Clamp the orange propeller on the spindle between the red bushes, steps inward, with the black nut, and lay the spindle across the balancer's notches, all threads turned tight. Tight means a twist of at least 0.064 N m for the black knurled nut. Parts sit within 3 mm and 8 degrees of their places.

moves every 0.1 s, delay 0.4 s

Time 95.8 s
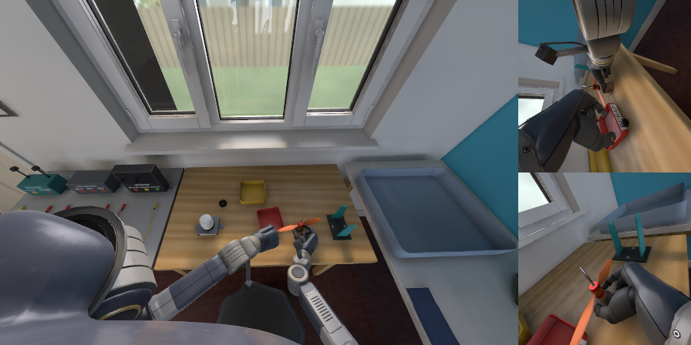C551 R543687322477553581596500527019t515523625i515570626m507543574r490540566l478540559e557632208 L505676309494584555401501487019t515477625i515430625m506456574r490459566l479461560e420625235

L500512501t500491498i501509498m500500497r500500498l500500498
L501511502500501500500t499500500i499500500m501500500r500500501l501500500
L501510503i499497501m500500501r500500501l500500501
L500509503l500500501
L500507502
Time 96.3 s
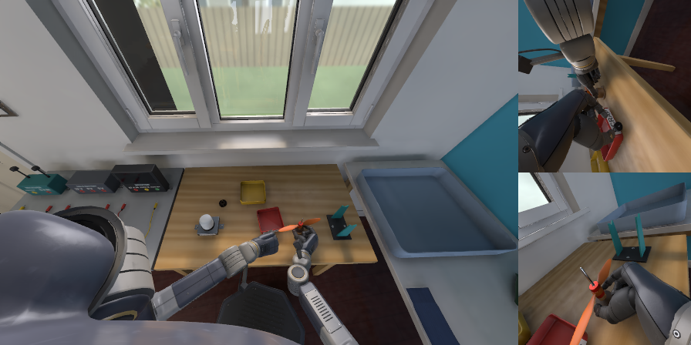C551 R543687322477553581596500527019t515523625i515570626m507543574r490540566l478540559e557632208 L506684309499579561400500499012t516473624i516434625m506456574r490459566l479461559e418624237

L500506501
L500503500
hold
hold
L499502502
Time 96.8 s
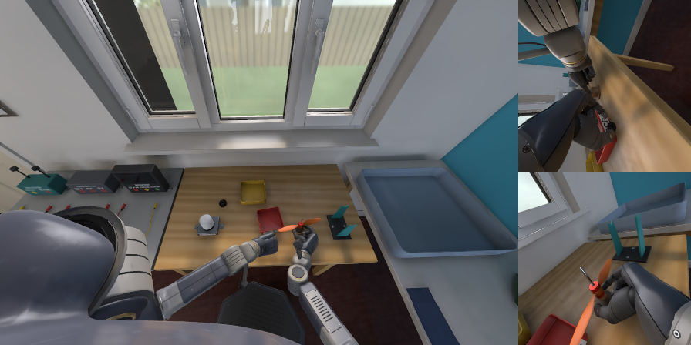C551 R543687322477553581596500527019t515523625i515570626m507543574r490540566l478540559e557632207 L506689310500579561400500500014t515474624i515433626m506457574r490459566l479461560e419626239

L499504506501500500500
L500506508
L501506509
L500506508
L499504507
L500503505
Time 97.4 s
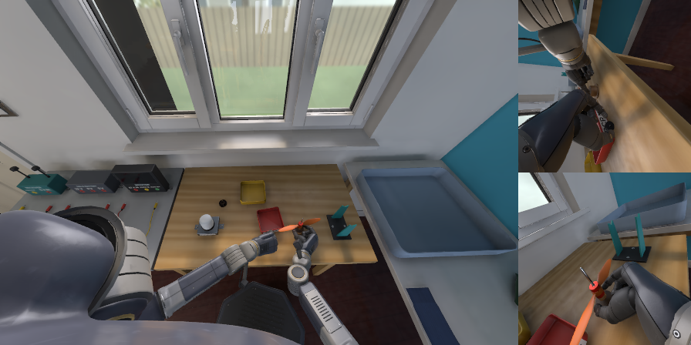C551 R543687322477553581596500527019t515523625i515570626m507543574r490540566l478540559e557632208 L506691312500579562400500500014t515474624i515433626m506456574r490459566l479461560e420626240

L500501503
hold
L500500500
hold
hold
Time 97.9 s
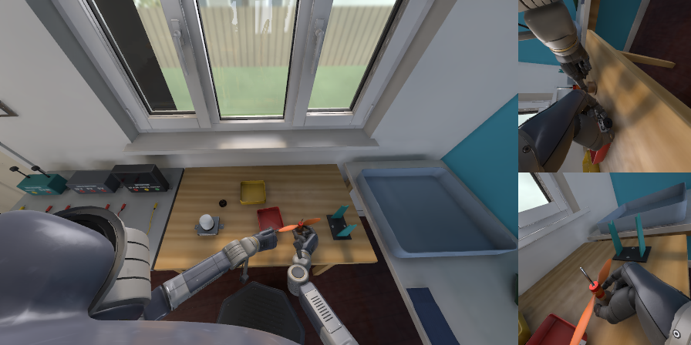C551 R543687322477553581596500527019t515523625i515570626m507543574r490540566l478540559e557632207 L507694316500579562400500500014t515474624i515433626m506456574r490459566l479461560e421628244

Lt500495500i500505500
hold
Lt500495500i500506500
Lt500499500i500503500
Lt501494498i501508497m500500499r500500499l500500499
Lt501489497i502512496m500500497r500500497l501500497
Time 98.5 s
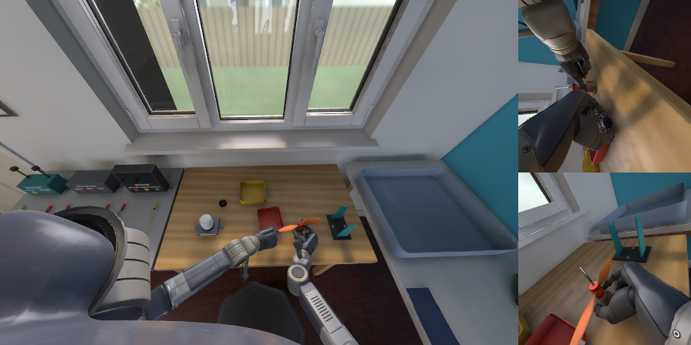C551 R543687322477553581596500527019t515523625i515570626m507543574r490540566l478540559e557632207 L506694317500579562400500500011t515472624i515435626m506457574r490459566l479461560e421628244

L499499499t501485496i502514495
L499494495m500500497r500500497l501499497
L499488492498499498500t501485496m500500497r500500497l501500497
L497487492490493493500m500500497l500500498
L494489493482487488500i502514496m500500497r500500497l500500498
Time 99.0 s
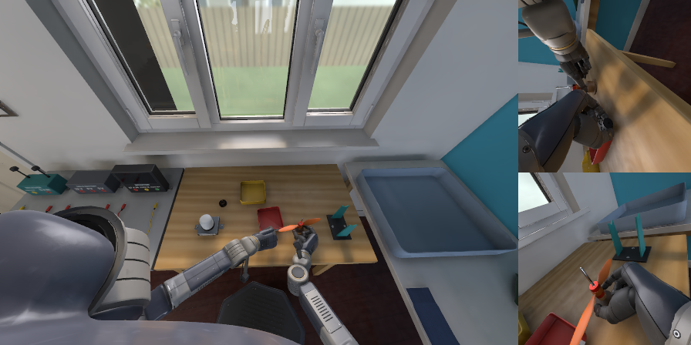C551 R543687322477553581596500527019t515523625i515570626m507543574r490540566l478540559e556632207 L506694317500579562400500500008t515470624i515439625m506456573r490460564l479461558e421628244

L491493496479484486500
L491496498478483486500m500500497r500499497l500499498
L491497499478483485500
L491497499479483485500m500500497r500499498l500499498
L490498499479484485500e488494505
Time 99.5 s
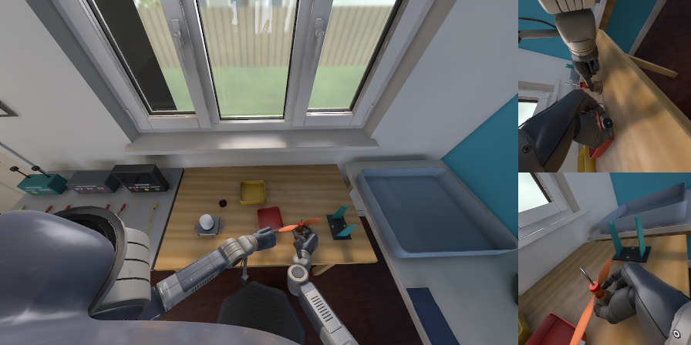C551 R543687322477553581596500527019t515523625i515570626m507543574r490540566l478540559e556632208 L505689313502587550401509489007t515470624i515438625m506456569r490460560l479460554e418626243

L490498498478484485500m500500497r500499498l500499499e488494506
L490498499478484486500
L490499498478483486500
L490500497478483485500
L489500498478484485500
